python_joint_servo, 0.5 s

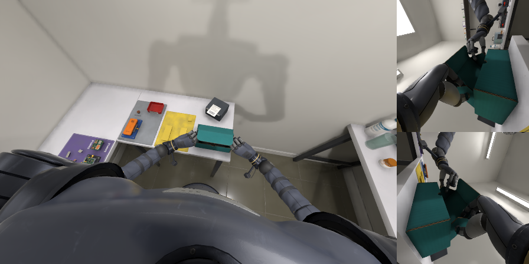R joints 1 31 -37 74 -18 54 -8, 441 -97 110, 79 54 -28, -27 72 63, 16, tips 15 23 125, 15 65 125, 6 44 74, -10 40 66, -21 39 59. L joints -6 26 -31 78 -22 48 -10, 434 81 108, 84 -46 -28, 19 75 -63, 4, tips 14 -27 125, 17 -49 125, 6 -44 66, -10 -42 59, -22 -41 53. Torso joints 878. Base. Head 12 62. Camera 112 13 767, 45 10 -89, 21 -98 0
right.servo_j([0.009, 0.537, -0.649, 1.296, -0.312, 0.938, -0.141])
right.gripper.move(0.016)
right.move_thumb(0.015, 0.023, 0.125)
right.move_index(0.015, 0.065, 0.125)
right.move_middle(0.006, 0.044, 0.074)
right.move_ring(-0.010, 0.040, 0.066)
right.move_little(-0.021, 0.039, 0.059)
left.servo_j([-0.102, 0.448, -0.539, 1.365, -0.378, 0.845, -0.169])
left.gripper.move(0.004)
left.move_thumb(0.014, -0.027, 0.125)
left.move_index(0.017, -0.049, 0.125)
left.move_middle(0.006, -0.044, 0.066)
left.move_ring(-0.010, -0.042, 0.059)
left.move_little(-0.022, -0.041, 0.053)
torso.move(0.878)
base.move(0.000, 0.000, 0.000)
head.move(0.214, 1.089)

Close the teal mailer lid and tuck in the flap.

right.servo_j([-0.093, 0.628, -0.617, 1.410, -0.265, 0.928, -0.152])
right.gripper.move(0.013)
right.move_thumb(0.015, 0.027, 0.124)
left.servo_j([-0.098, 0.447, -0.541, 1.361, -0.378, 0.850, -0.166])
left.gripper.move(0.000)
left.move_thumb(0.018, -0.033, 0.124)
left.move_index(0.018, -0.046, 0.124)
left.move_middle(0.006, -0.044, 0.067)
left.move_little(-0.021, -0.040, 0.054)
